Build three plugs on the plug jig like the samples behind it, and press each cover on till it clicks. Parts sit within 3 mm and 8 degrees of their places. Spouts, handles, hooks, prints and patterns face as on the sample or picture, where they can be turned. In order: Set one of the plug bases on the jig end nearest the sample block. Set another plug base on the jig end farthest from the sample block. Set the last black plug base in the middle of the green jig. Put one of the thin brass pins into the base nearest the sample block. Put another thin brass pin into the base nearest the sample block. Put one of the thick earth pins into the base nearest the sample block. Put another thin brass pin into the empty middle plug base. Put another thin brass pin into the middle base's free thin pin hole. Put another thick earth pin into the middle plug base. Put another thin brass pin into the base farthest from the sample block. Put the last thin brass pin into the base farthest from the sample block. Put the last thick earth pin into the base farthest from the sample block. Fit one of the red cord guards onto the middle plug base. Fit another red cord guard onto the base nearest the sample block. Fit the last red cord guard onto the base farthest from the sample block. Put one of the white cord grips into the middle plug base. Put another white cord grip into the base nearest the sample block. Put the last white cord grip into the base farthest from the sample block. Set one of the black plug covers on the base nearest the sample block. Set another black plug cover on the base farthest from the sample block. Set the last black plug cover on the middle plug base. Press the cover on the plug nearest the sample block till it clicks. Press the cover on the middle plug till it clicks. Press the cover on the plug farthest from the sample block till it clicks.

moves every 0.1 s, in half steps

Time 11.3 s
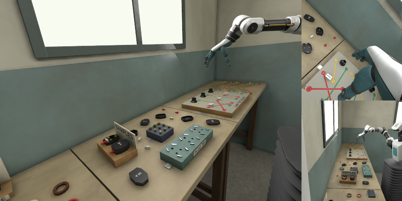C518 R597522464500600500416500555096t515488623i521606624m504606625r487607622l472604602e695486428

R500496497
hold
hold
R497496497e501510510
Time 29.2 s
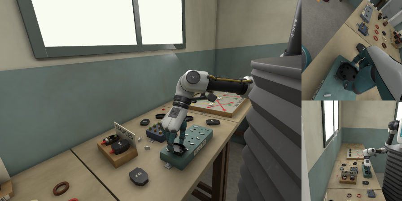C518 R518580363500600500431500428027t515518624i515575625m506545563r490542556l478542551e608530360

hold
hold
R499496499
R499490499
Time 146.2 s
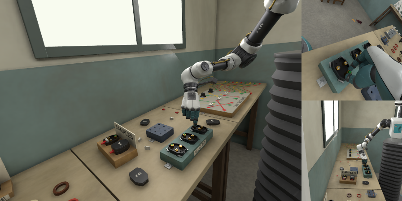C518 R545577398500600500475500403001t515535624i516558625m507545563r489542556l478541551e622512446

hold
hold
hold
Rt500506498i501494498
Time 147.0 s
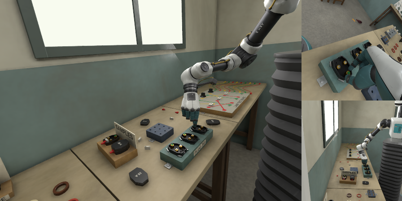C518 R544577398500600500475500403006t515532624i515561626m507545563r489542556l478541551e622512446

R500462497i499504500m500500501r500500501l500500501
R500468497m500500504r500500503l500500503
Rm500499504r500499503l500499503
Rm500499507r500498507l501498505
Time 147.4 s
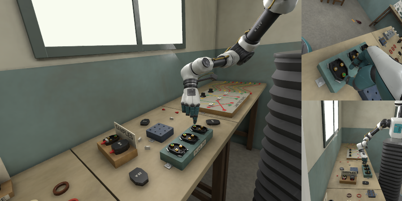C518 R544572398500600500475500403009t515530624i515564626m507544567r490542559l478541554e620508450

Rl501499503
Rm499501504r500500504l500500503
Rt500498500i500502500r500501501l500501501
Rt500490502i499512502
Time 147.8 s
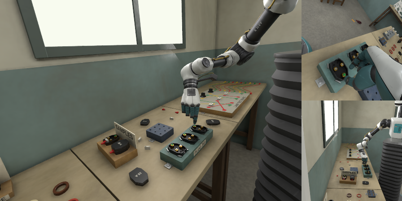C518 R544572398500600500475500403011t515529624i515566626m506544572r490541564l478540557e620508450

Rt500475502i499527501m500500501
Rt500466499i500534498m500500502r500499501l500499501
Rt500469497i501527496l501499502
Rm500499502r500500501l501499502
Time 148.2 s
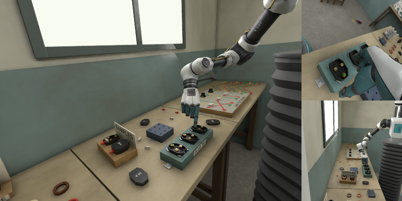C518 R544572398500600500475500403066t515492624i515603625m506544574r490540565l478540559e620508450

Rr500500501
hold
hold
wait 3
R500494508500512500500t500508502i500493502
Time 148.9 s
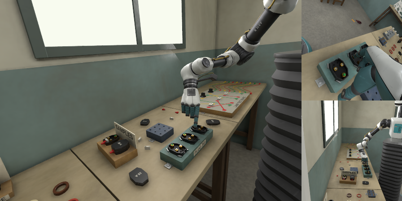C518 R544572398500600500475500403071t515488623i515605624m506543575r490540566l479539560e620508450

R498492518500528500500t501516501i500483499
R498494533500544500500t501515500i500485498
R498498541500556500500t500510495i500489491
R497500545500564500500t500509490i501488484
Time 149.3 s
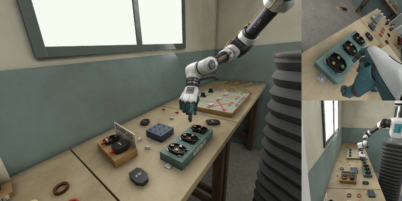C518 R544572406501600500445500416043t516506622i515584619m506543575r490540566l479539560e623499457

R497502545500566500500t500511484i501489486
R495504547500566500500t500510487i501490492
R495506547501566501500t501511492i501491498
R495508547501568501500t501510497i501495500
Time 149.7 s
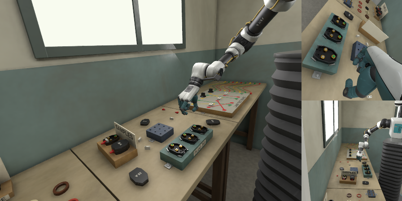C518 R543573416500600500414500449021t516520607i517570607m506543575r490540566l479539560e630495460

R497508548501570501500t501504499i501496500
R497508548500570500500i500498500
R495510549500568500500t500499500
R494510548501568499500t500503500
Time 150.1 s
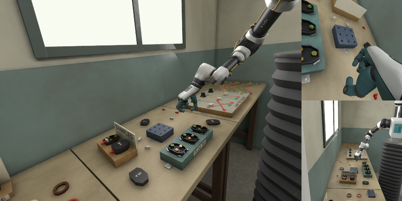C518 R542575426500600499400500495017t517523606i517568607m506543575r490540566l479539560e636498457

R494510548503568500500t500501499i501498499m500500499
R495508547501568501500t500507498i501492497m500500497r500500498l500500498
R497510548500568500500t500502500i500498500m500500499r501500500l501500500
R495510547500568500500t501507499i501495499m500500498r500500498l500500498
